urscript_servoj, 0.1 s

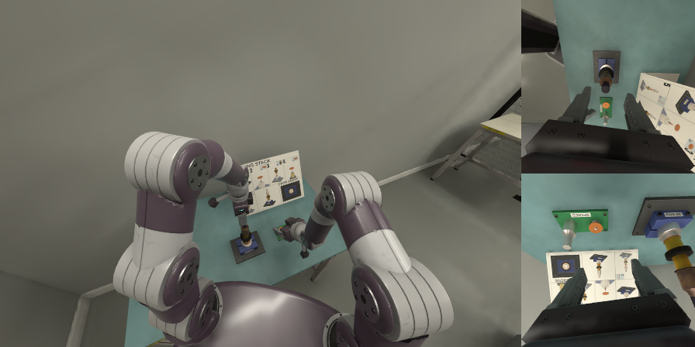R joints -19 22 44 113 -18 -41 -6, 424 -13 173, 53 40 -75, -66 75 -7, 80. L joints -6 8 18 119 -1 36 -60, 369 158 293, 1 1 -100, 91 41 1, 60. Torso joints 786. Base. Camera 22 16 885, 70 13 -70, 19 -98 0
servoj([-0.3398, 0.3815, 0.7645, 1.9725, -0.3107, -0.7069, -0.0972]) # right
rq_move(38) # right
servoj([-0.1054, 0.1347, 0.3059, 2.0702, -0.0105, 0.6247, -1.0385]) # left
rq_move(92) # left
set_torso([0.786])
set_base([0.000, 0.000, 0.0000])

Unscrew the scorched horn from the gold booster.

servoj([-0.3344, 0.4943, 0.8600, 1.8957, -0.4261, -0.9660, -0.0968]) # right
servoj([-0.1088, 0.1739, 0.3485, 2.0742, 0.0071, 0.5372, -1.2243]) # left
set_base([0.000, 0.000, -0.0004])
